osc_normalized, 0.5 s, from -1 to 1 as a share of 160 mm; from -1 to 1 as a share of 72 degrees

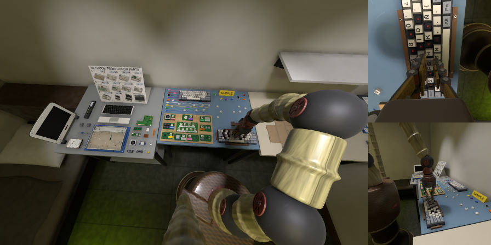R 501 31 60, 0 1 -100, -92 -40 0, 14. Base. Camera 34 221 919, 40 21 -89, 46 -89 0

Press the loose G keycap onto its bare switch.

[-0.002, -0.002, -0.031, -0.002, 0.000, 0.002, 0.85, 0.000, 0.000, 0.000]
